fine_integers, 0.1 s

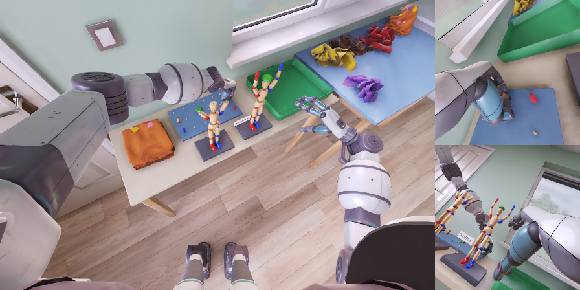R 591 -353 894, 56 66 -50, 33 38 87, 119, tips 21 -14 152, 30 130 154, 6 130 154. L 825 -52 741, 0 -1 -100, -86 51 -1, 10, tips 24 -37 133, 26 -80 135, 9 -54 93. Base. Camera 121 1 1508, 47 0 -88, 1 -100 0
59062,-35337,89436,8536,23107,13355,11900,2129,-1365,15189,2991,12966,15358,578,13032,15449,82519,-5240,74148,-15579,27264,-110,951,2432,-3694,13296,2630,-7952,13543,858,-5420,9306,0,0,0

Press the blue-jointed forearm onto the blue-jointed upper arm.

59054,-35337,89424,8536,23106,13358,11900,2125,-1353,15192,2996,12954,15362,572,13022,15453,82598,-5283,74148,-15578,27256,-118,912,2416,-3722,13302,2646,-7989,13496,785,-5422,9269,4,-10,0
